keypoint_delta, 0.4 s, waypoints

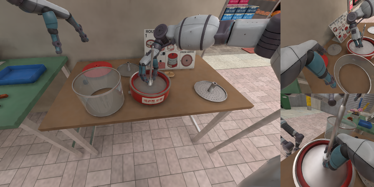R 59 390 494, 14 93 -33, -92 0 -40, 27, tips 21 33 153, 34 81 154, 9 80 155. L -299 176 473, 16 98 -8, -39 -1 -92, 119, tips 21 14 152, 30 -130 154, 6 -130 154. Base. Camera 490, 0 73 69, 100 0 0

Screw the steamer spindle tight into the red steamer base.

R520501503450499473481499511t504535488i498485496m499485493 L500500500 B500500500
